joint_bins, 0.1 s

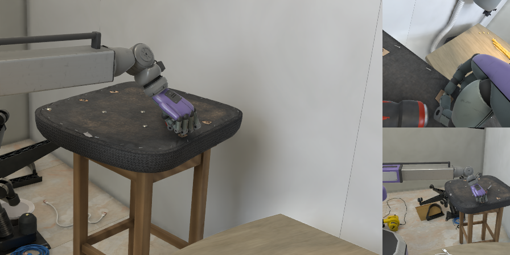R joints -61 88 314 -34 -67 81, 554 731 201, 3 19 -98, 99 -15 0, 0, tips 19 38 103, 20 57 103, 7 34 79, -8 30 72, -18 31 64. Torso joints 431. Camera 964 -712 783, -24 90 -35, 96 28 7

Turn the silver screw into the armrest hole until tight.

130 128 125 133 134 115 1 128 128 128 128 128 128 128 128 128 128 127 128 126 128 128 128
